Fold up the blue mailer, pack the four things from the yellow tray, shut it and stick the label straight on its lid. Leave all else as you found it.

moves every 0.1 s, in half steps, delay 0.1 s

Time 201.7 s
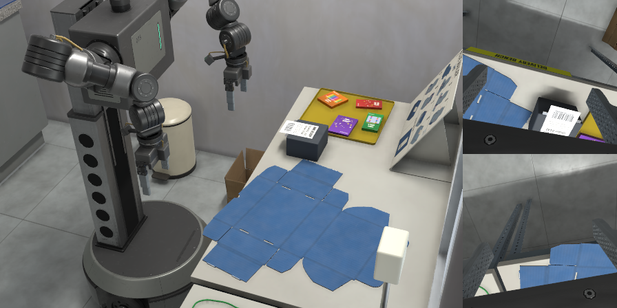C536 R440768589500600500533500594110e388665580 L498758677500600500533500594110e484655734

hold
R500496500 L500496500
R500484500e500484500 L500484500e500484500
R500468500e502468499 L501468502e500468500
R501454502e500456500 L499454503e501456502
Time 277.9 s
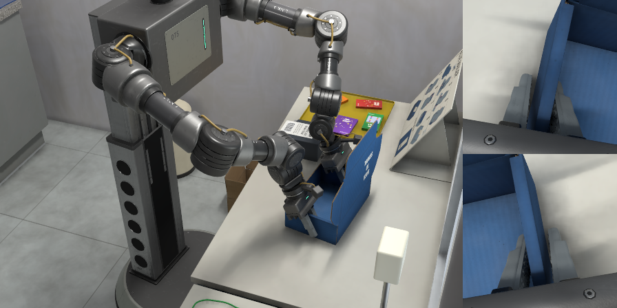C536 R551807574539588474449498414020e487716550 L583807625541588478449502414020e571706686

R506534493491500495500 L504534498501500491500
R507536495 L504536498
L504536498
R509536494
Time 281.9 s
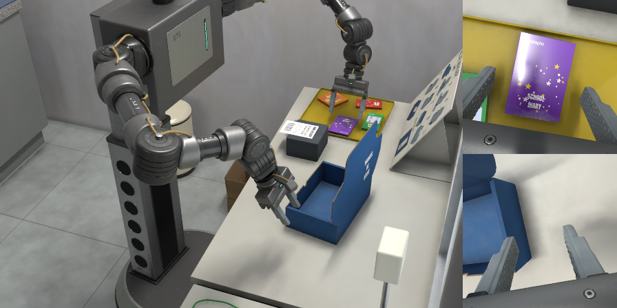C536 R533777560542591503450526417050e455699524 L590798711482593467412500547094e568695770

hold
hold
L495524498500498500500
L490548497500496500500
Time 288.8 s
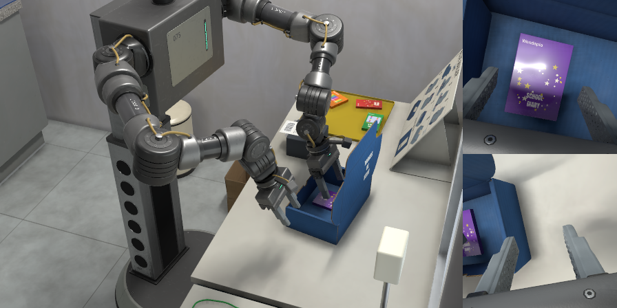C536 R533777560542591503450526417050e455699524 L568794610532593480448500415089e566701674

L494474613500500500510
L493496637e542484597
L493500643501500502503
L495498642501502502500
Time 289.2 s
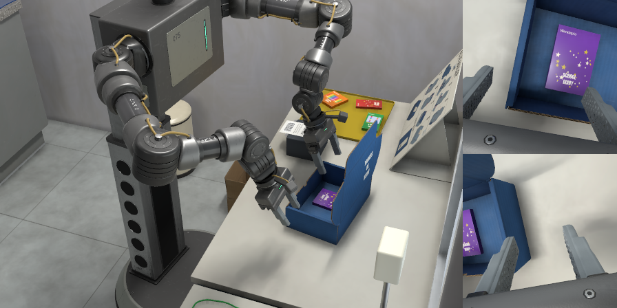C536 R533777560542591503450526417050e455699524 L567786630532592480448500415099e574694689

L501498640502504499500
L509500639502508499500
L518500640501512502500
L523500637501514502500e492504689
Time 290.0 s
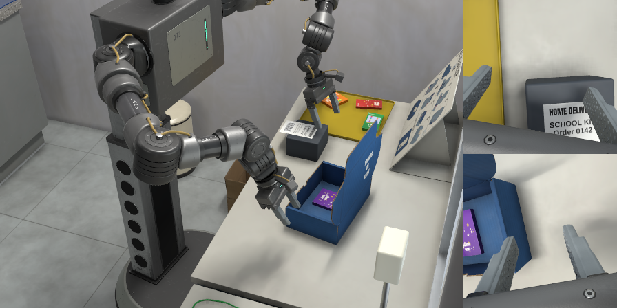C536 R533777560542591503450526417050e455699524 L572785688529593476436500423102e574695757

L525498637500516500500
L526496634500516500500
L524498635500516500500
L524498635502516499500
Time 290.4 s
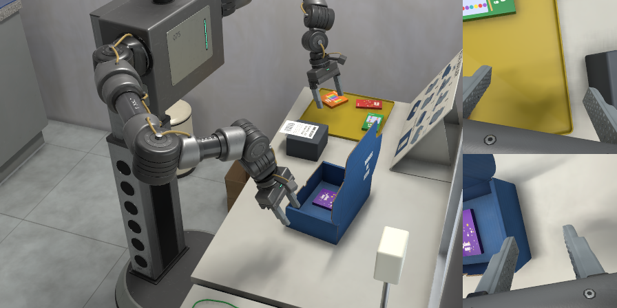C536 R533777560542591503450526417050e455699524 L578785716526593473428500431102e552695791

L525498637502516499500
L525502630500516500500e414498550
L523516620500514500500e436504533
L516556582500510500500
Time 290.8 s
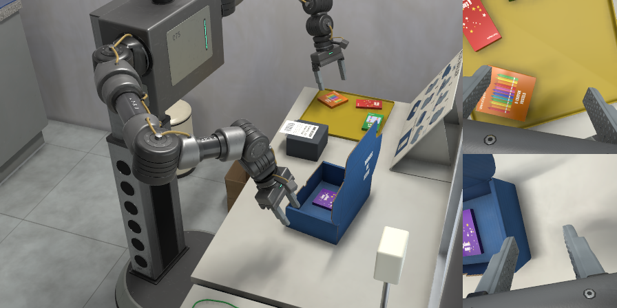C536 R532777560542591503450526417050e455699524 L583784744522593470420500440102e531693807

L509588539
L503570512502502499500
L501528502
hold
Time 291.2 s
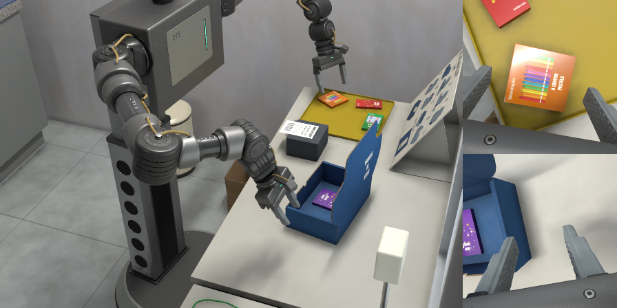C536 R533777560542591503450526417050e455699524 L586798756521593469417499444102e532694806

hold
hold
hold
L501502497
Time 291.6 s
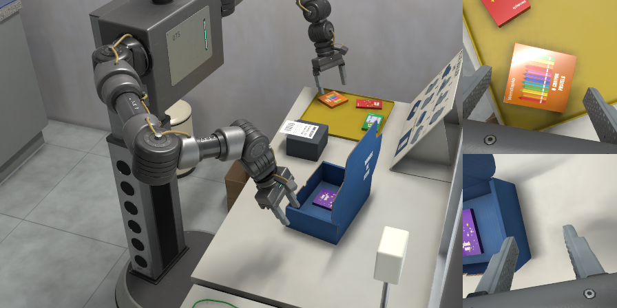C536 R532777560542591503450526417050e455699524 L586798756521593469417500444102e532694806

L500502496
hold
hold
hold
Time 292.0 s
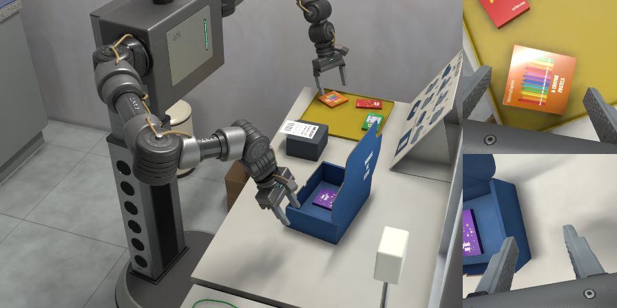C536 R533777560542591503450526417050e455699524 L586798755521593469417500444102e532694806

hold
L497524497500498500503
L493546494
L494552496
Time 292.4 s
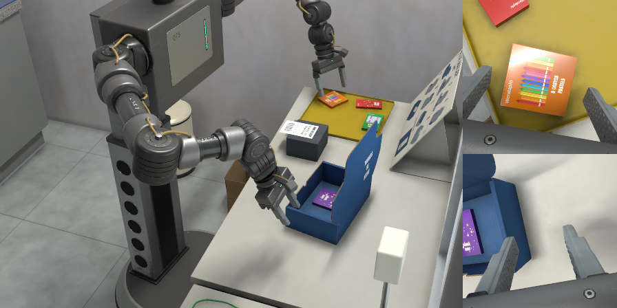C536 R532777560542591503450526417050e455699524 L585802755521593469418500443102e533695805

L497540499
L498524501
hold
hold
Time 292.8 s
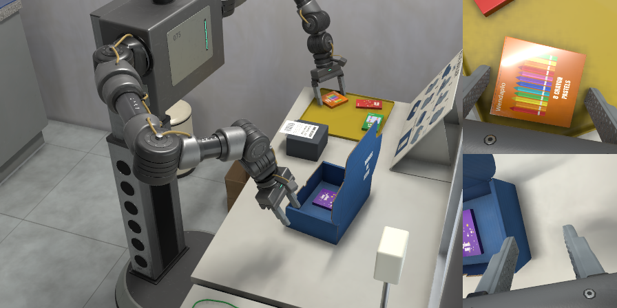C536 R533777560542591503450526417050e455699524 L585809754521593469418500443105e538696802

L500498500500500500489
hold
L502500499
hold
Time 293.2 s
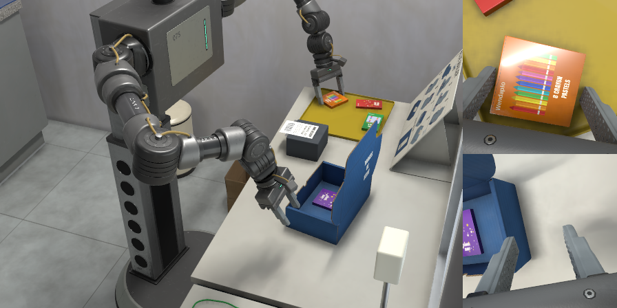C536 R533777560542591503450526417050e455699524 L585809755521593469418500443094e538696802

L500500500500500500488
hold
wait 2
L500496500500500500496
L500478500
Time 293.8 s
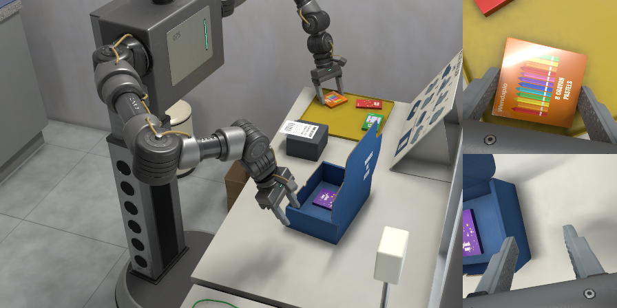C536 R533777560542591503450526417050e455699524 L585809754521593469418500443085e539696802

L500456500
L498446501
L500448500
L500468500
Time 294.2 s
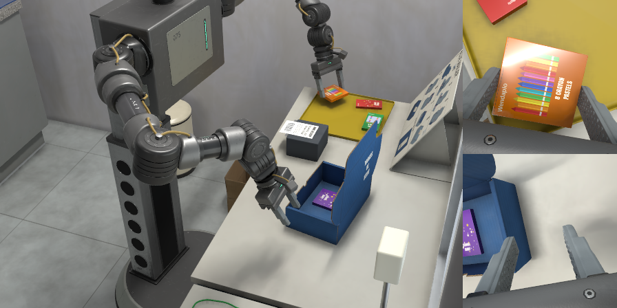C536 R533777560542591503450526417050e455699524 L585800755521593469418500443084e534695805

L500488500
hold
hold
L500456494
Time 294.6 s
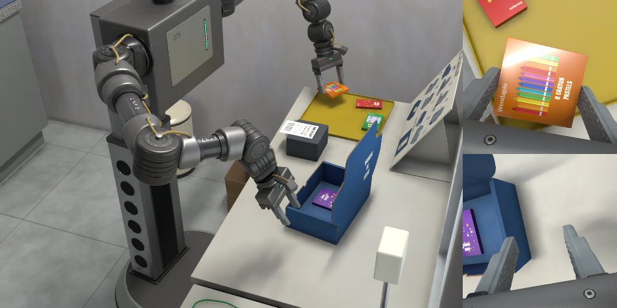C536 R533777560542591503450526417050e455699524 L585797755521593469418500443084e532694806

L496418484500498500500
L488428449500494500500
L481462406500488500500
L480488376500486500500
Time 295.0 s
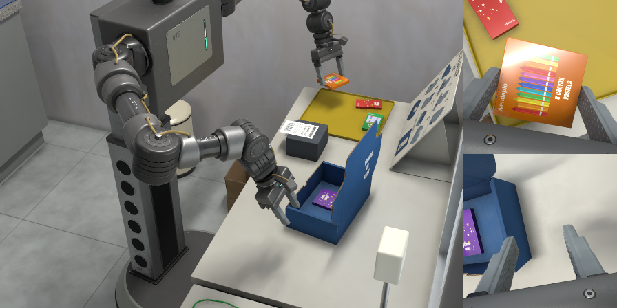C536 R532777561542591503450526417050e455699524 L583785748522593470420500440084e528693808

L481500368500486500500
L476502365500486500500
L474500366500486500500
L474500366498484501500
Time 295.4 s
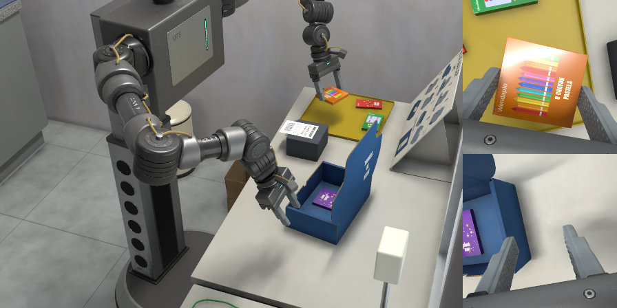C536 R533777560542591503450526417050e455699524 L579785720526593473427500432084e545695797

L476502365498484501500e614510361
L475502363500484500500e613506338
L478500366502484499500e598500316
L475500363500484500500
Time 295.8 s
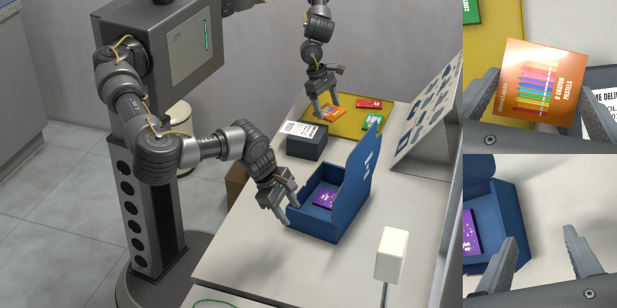C536 R533777560542591503450526417050e455699524 L573785692528593475435500424084e568697769

L475500363500484500500
L474500366500486500500
L476502367500486500500e511484314
L483502367500488500500e491472324
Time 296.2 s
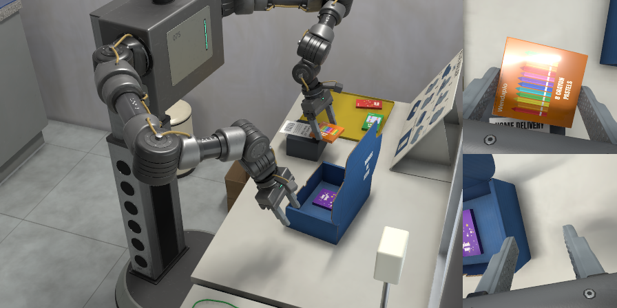C536 R533777560542591503450526417050e455699524 L568786664531593479443500418084e580697729

L490500364500492500500e479478347
L498498363498496501500e472494378
L503498365498498501500
L508500365
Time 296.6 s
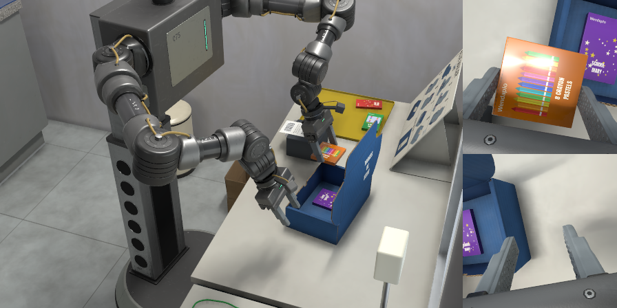C536 R533777560542591503450526417050e455699524 L566786636532593481448500415084e576694696

L509504369
L508524397
L505550431
L502576467
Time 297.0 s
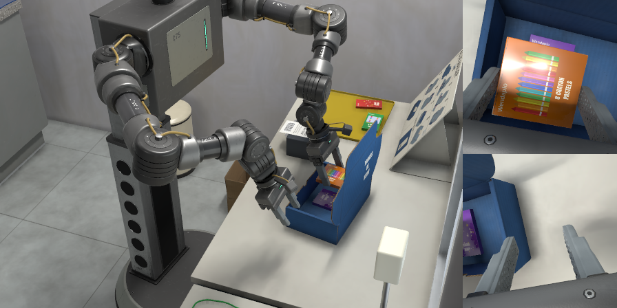C536 R532778560542591503450526417050e455699524 L568789611532593481448500415084e568697676

L503588492
L502574504
L502546506
L500520504
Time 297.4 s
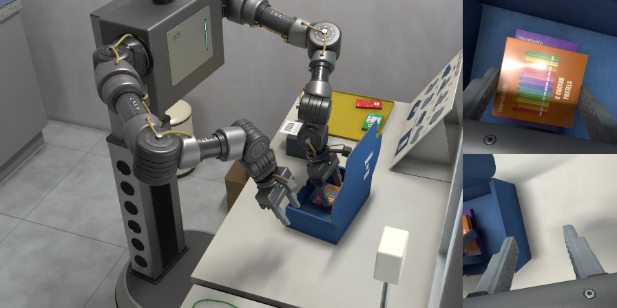C536 R533777560542591503450526417050e455699524 L568805608532593480448500415084e563708672

L499506503500500500514
hold
L501500502
hold
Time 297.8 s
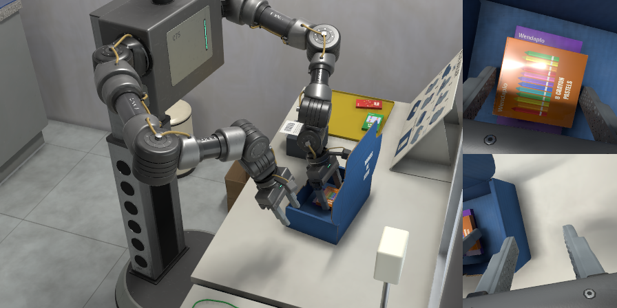C536 R533777560542591503450526417050e455699524 L568806609532593480448500415098e563710672

hold
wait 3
L499500503
hold
hold
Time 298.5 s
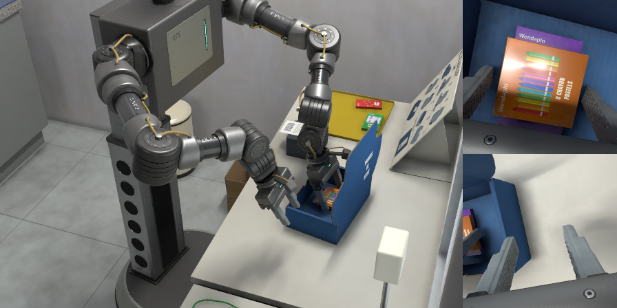C536 R533777560542591503450526417050e455699524 L568806609532593480448500415098e563710673

hold
L500452500
L502406504500500500496
L508394519
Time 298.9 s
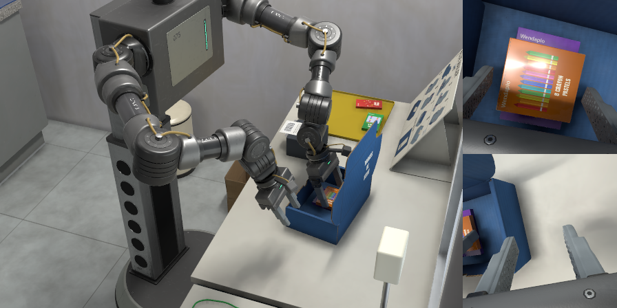C536 R533777560542591503450526417050e455699524 L568800609532593480448500415098e564709673

L515420543500500500484
L532452578
L546482609500500500486
L554498627500504500500
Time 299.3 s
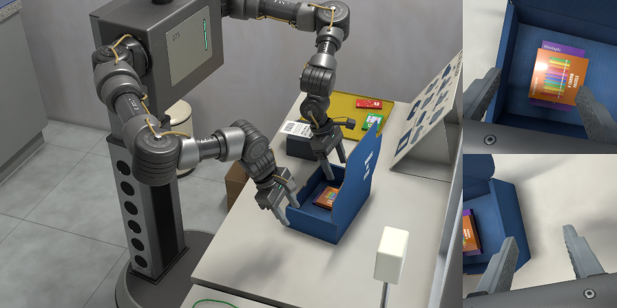C536 R532777560542591503450526417050e455699524 L572786620532593480447500415076e571697682

L554502627500510500500
L552508623500524500500
L551512622503540501500e518498667
L554516623503556501500e501496672
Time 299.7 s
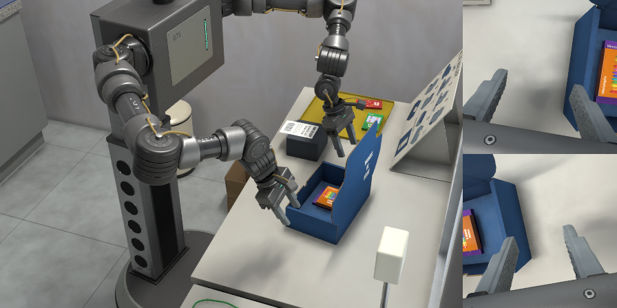C536 R533777560542591503450526417050e455699524 L584787647529593476437500422070e580696711

L554518618500564500500e485500666
L555522620498568501500e474502649
L555520620500570500500
L556518617499572498500
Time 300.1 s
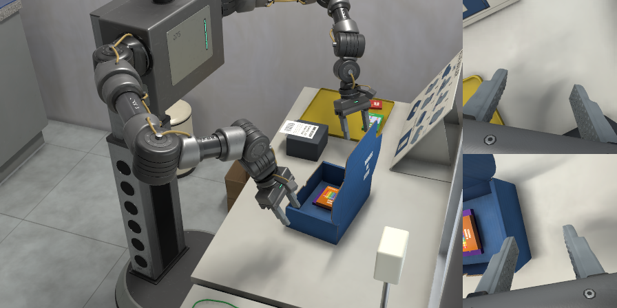C536 R533777560542591503450526417050e455699524 L595791672515593466409500457070e578696745

L554520616500570500500
L554520616500568500500
L556518616500568500500
L554520618500570500500
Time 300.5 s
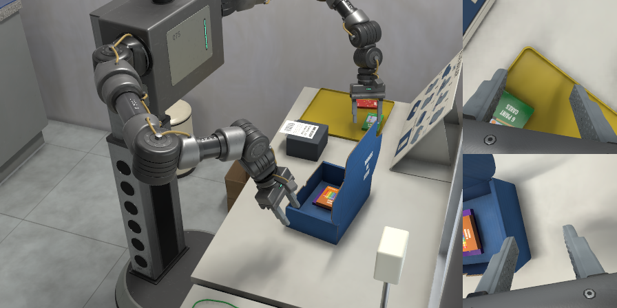C536 R533777560542591503450526417050e455699524 L607795696498593463400500506070e573695760

L551520611500566500500
L532510567500542500500
L512502523
hold
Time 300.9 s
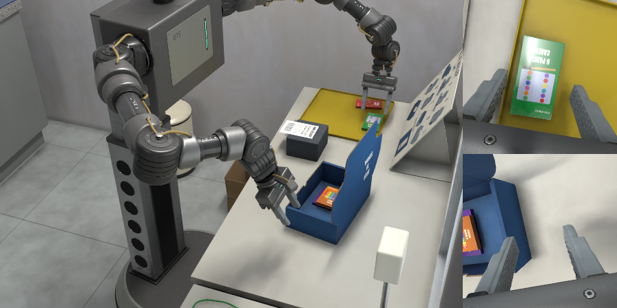C536 R533777560542591503450526417050e455699524 L616798715484592465409500542070e575696755

hold
hold
hold
hold
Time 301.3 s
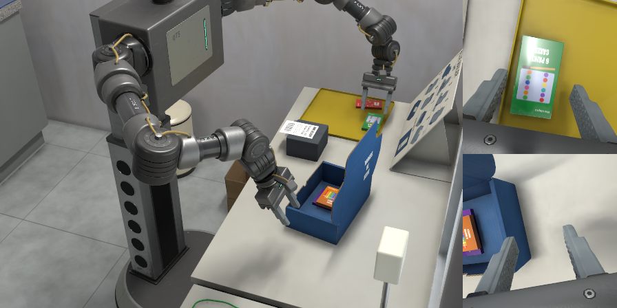C536 R533777560542591503450526417050e455699524 L616798715484593466409500542070e575696755

L499500498
L499500498
hold
hold
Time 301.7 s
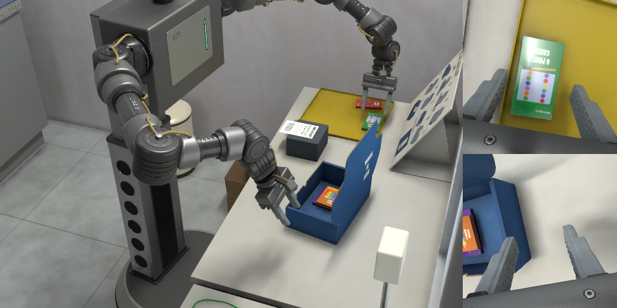C536 R533777560542591503450526417050e455699524 L616798714484593466409500542070e575696754

L500512500500498500460
L497524499500494500460
L497530497500494500460
L497528499500494500460
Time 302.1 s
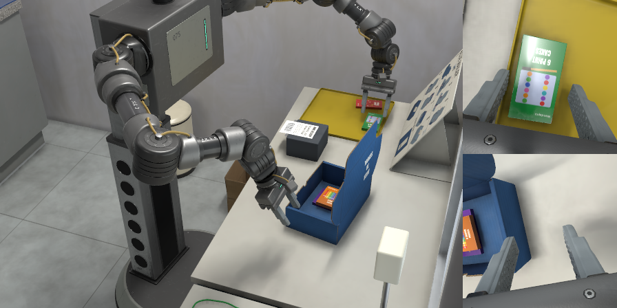C536 R533777560542591503450526417050e455699524 L616801714485593466408500540059e575698754

L497528499500496500472
L498524501
L487514510
L477504518
